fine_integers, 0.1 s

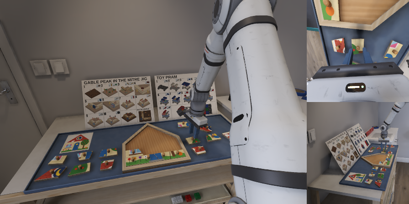R 553 -134 61, 0 0 -100, 98 19 0, 30. Camera 22 165 548, 87 -15 -47, -17 -98 -1
55335,-13394,6076,19928,24255,-49,2963

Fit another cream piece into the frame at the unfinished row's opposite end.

55348,-13391,5253,19932,24251,-51,2963
